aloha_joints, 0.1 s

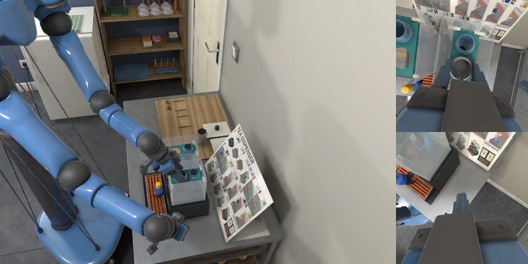R joints 23 44 48 35 -91 -87, 684 -332 200, 24 52 -82, 91 -42 0, 0. L joints -40 44 57 -25 -87 58, 639 -133 241, 45 17 -88, 34 -94 0, 47. Torso joints 780. Base. Camera 785 -861 1194, -8 71 -70, 99 14 3
[-0.700, 0.776, 0.994, -0.431, -1.511, 1.016, 0.50, 0.400, 0.765, 0.844, 0.608, -1.581, -1.521, 0.00, 0.780, 0.000, 0.000, 0.000]

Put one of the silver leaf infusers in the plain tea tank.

[-0.700, 0.777, 0.990, -0.431, -1.509, 1.017, 0.62, 0.400, 0.766, 0.842, 0.608, -1.580, -1.521, 0.00, 0.780, 0.000, 0.000, 0.000]
